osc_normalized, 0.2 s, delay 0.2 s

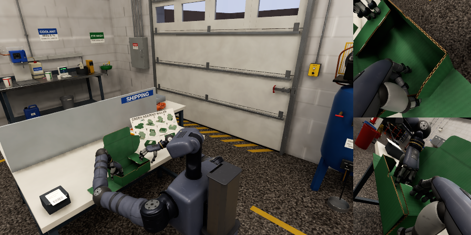R 596 -134 879, 21 41 -89, 39 80 46, 68, tips 15 5 124, 21 88 125, 4 89 125, -12 89 122, -27 91 108. L 656 92 827, 10 21 -97, 3 98 22, 26, tips 15 -34 125, 20 -105 124, 5 -45 104, -13 -107 121, -29 -105 102. Base. Camera -471 621 1739, 65 -65 -38, -71 -70 -2

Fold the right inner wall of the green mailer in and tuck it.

[0.046, 0.036, -0.005, -0.016, 0.004, 0.205, -0.40, 0.000, 0.000, 0.000, 0.000, 0.000, 0.000, 0.000, 0.000, 0.000, 0.000, 0.000, 0.000, 0.000, 0.000, 0.000, -0.001, 0.001, -0.003, 0.005, 0.002, 0.000, 0.76, 0.006, -0.049, -0.020, 0.000, 0.000, 0.000, 0.000, 0.000, 0.000, 0.000, 0.000, 0.000, 0.000, 0.000, 0.000, 0.000, 0.000, 0.000]
